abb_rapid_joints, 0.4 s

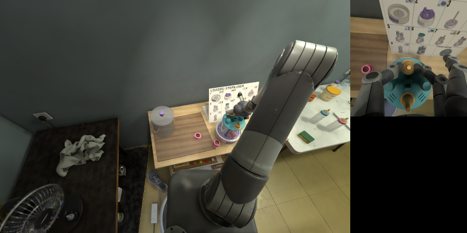R joints 29 43 -4 112 -90 -25 153, 610 -241 239, 48 9 -87, 22 -97 3, 25, tips 0 -26 175, 30 95 176, 0 22 177, -30 95 176. Torso joints 956. Camera 12 158 1034, 57 1 -82, 1 -100 0
MoveAbsJ [29.1,42.7,-3.8,112.0,-90.4,-24.9,153.0], vmax, fine, tool0;
g_MoveTo 24.8;
Set_thumb [0.0,-25.6,175.5];
Set_index [30.3,94.5,176.3];
Set_middle [0.0,22.4,177.1];
Set_ring [-30.3,95.0,175.6];
Set_torso [956.0];

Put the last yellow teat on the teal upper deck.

MoveAbsJ [31.2,44.9,-1.5,111.4,-87.9,-23.6,148.7], vmax, fine, tool0;
g_MoveTo 9.8;
Set_thumb [0.0,-18.4,173.0];
Set_index [30.3,94.2,176.4];
Set_middle [0.0,10.9,173.2];
Set_ring [-30.3,95.1,175.6];
